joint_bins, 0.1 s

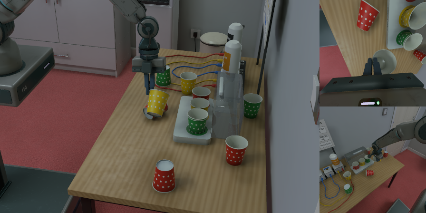R joints -6 42 -6 93 -12 42 101, 632 -34 170, 7 -22 -97, 100 -1 8, 4. Torso joints 551. Base. Camera 857 -1207 856, -13 84 -53, 99 17 2

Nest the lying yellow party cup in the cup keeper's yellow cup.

133 129 134 121 138 131 127 0 128 128 128 128
